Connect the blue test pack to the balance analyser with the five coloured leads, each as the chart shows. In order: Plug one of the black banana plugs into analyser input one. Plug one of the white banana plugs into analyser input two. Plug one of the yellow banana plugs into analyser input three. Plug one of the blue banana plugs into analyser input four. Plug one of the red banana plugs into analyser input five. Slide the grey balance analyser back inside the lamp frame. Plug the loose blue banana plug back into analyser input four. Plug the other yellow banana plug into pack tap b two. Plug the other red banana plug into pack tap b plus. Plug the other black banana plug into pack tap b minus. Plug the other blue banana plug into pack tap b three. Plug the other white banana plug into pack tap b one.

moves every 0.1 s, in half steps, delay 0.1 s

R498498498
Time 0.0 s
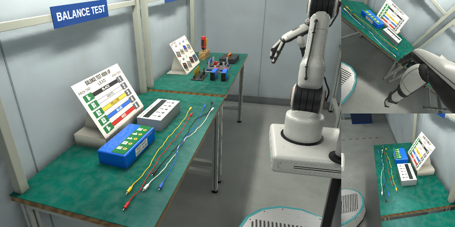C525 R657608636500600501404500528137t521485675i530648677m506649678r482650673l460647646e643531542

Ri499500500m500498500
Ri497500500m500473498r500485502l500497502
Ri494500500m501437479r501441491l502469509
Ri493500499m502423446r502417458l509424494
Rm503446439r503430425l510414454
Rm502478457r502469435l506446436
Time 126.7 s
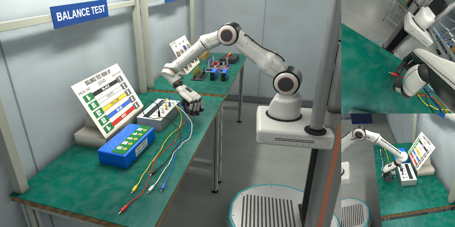C525 R523684635492599488584500445000t525553654i528578656m509564589r485561580l469559572e573563613

R479472461463530532500
R473466470465530534500
R466460479467530536500
R462454488470534537500
R461450498474536537500
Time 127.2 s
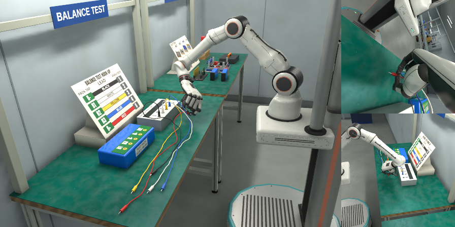C525 R513675626457584466565502424000t525553654i528578656m509564589r485561580l469559572e583557618

R459446513478536538500
R459442525480538540500
R461440537482540539500
R465440548486542539500
R469440560490542536500
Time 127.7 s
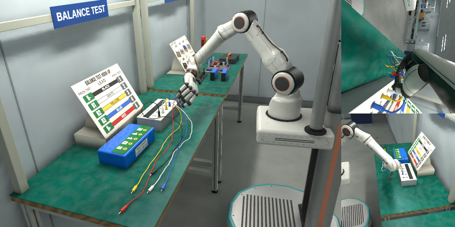C525 R500659632422557475533503406000t525553654i528578656m509564589r485561580l469559572e593551621

R476444565493542534500
R483450570495540531500
R491458570496538527500
R495466570498536525500
R500476563499532520500
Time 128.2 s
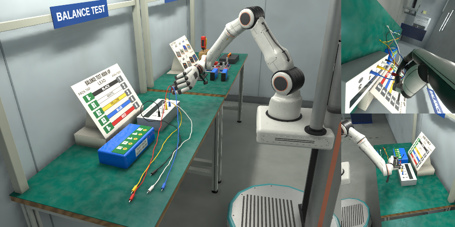C525 R494644652405532504496502400000t524553654i528578657m509564589r485561580l469559572e600548622

R500492553500524514500
R498504539500518510500
R500506522
hold
R502498500502502502500
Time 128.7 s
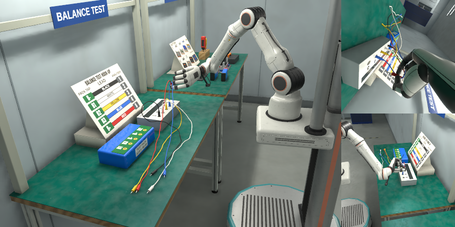C525 R493643664405523519480500402000t524553654i528578657m509564589r485561580l469559572e600550625

hold
hold
R502496498
hold
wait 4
R502518500494500501500
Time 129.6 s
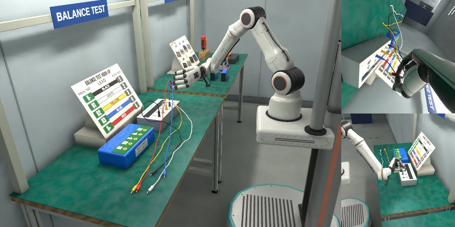C525 R493643664405523520480500402000t524553654i528578657m509564589r485561580l469559572e601549624

R504538499488500504500
R504552499486500504500
R504556499486500504500t502513494i501487493
R504554499490500504500t501508497i500491496m500501499r500501499l500501499
R504544499t501506498i500493497
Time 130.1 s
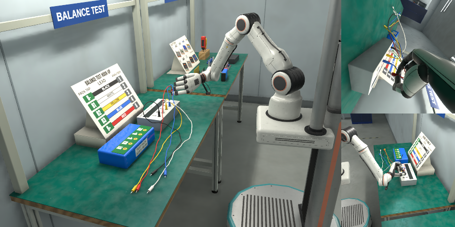C525 R494656664404522517480489403000t524553654i528578657m509564589r485561579l469559572e596559633

R504532497498500500500t501508497i500491496
R502520498t501507497i500493496
R502508498t501506498i501495497m500499501r500500501l501499501
R502502498i501494497m500499502r500499502l501499502
Rt501505498i501495498m500499503l501499502
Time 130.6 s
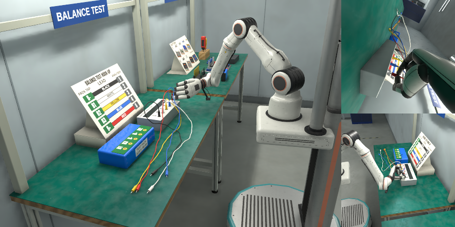C525 R494662664404521517480488403000t524552655i526578657m509564589r486561580l469559573e594563636

Rm500499504r500499503l501499503
hold
Rm500499503r500499503l501499503
hold
Rm500500502
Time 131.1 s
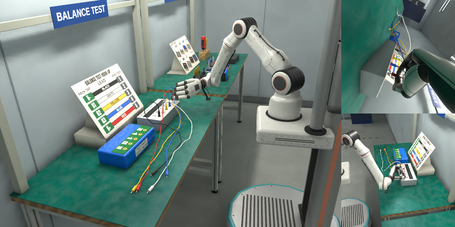C525 R494662664404522517480488403000t524552655i526578657m509562594r486559584l469558576e594563636

hold
hold
hold
hold
hold
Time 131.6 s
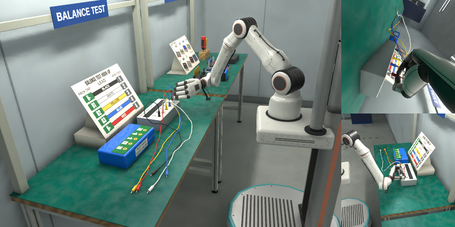C525 R494662664404522517480488403000t524552655i526578657m509562595r486559584l469558577e594563636

R502498500
R504498501
R506498501502502500500
R504500501
R502502500
R502504500
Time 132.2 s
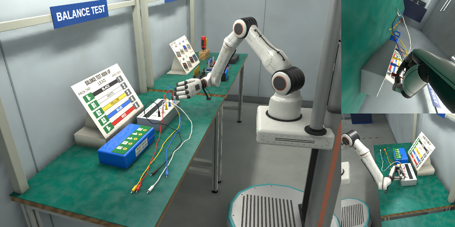C525 R495662664404522518479489403000t524552655i526578657m509562595r486559584l469558577e594563636

R502504498
R502506498
R502506498
hold
hold
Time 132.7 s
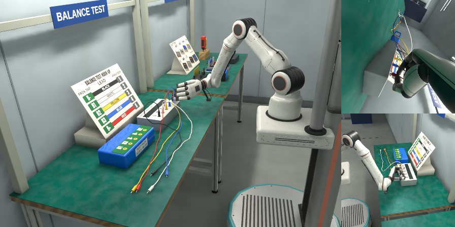C525 R495664664404522518479489403000t524552655i526578657m509562595r486559584l469558577e594564636

hold
hold
R500500500
R500502500m500500501r500500501l501499501
hold
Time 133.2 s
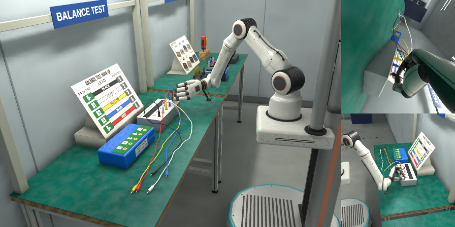C525 R495664664404522518479489403000t524552655i526578657m509562595r486559585l470557577e594564637

R502504498m500500502r500499502
Rl500500501
R502504500m500500502r500499502
R502506500i501494497l500500501
R502510500t501506498
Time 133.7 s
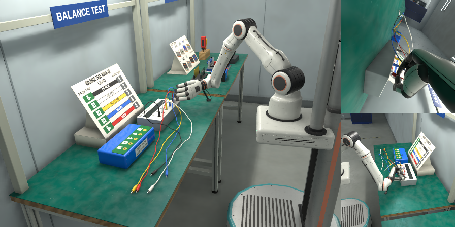C525 R495664665404522518479489403000t524552655i526578657m509562598r486558587l469557579e594565637

R502512500t501507497i501493496
R502514500r500501499
R502514502t503508497i502492496m499500499
R502514502
R502512500t503509496i502491495r500500499l501500499
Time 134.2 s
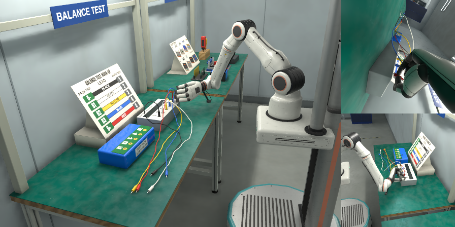C525 R495667665404521518479489403000t523553655i526578657m509562597r486559587l469557579e593566638

R501512496
R501510494t503510495i502489494m500500498r499500498l501501498
R501510494
R500510498t503511495i502488494
R500510500
